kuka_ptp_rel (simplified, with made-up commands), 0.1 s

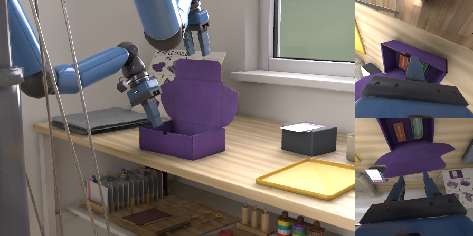R joints -20 48 76 -9 -109 28, 684 -31 1066, 27 -6 -96, 21 98 0, 48. L joints -11 18 87 25 -97 5, 540 31 863, 2 -44 -90, 19 88 -42, 0. Torso joints 689. Base. Camera -773 -809 1166, 85 50 -18, 50 -86 -1

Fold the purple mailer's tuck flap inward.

R: PTP_REL {A1 0.07, A2 0.02, A3 0.02, A4 0.25, A5 -0.08, A6 0.06}
L: PTP_REL {A1 0.00, A2 -0.10, A3 -0.31, A4 -0.02, A5 0.38, A6 -0.18}
